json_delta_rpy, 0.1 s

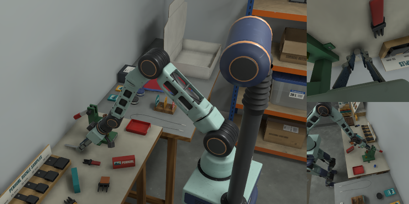R 668 48 29, 64 11 -76, -16 99 0, 24. Base. Camera -209 946 1121, 40 -72 -57, -87 -49 1

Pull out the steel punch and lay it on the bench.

{"arm": {"position": {"x": 0.3, "y": 0.1, "z": 0.1}, "rotation": {"roll": 0.0, "pitch": -0.2, "yaw": 0.1}, "grip": 0.33}}
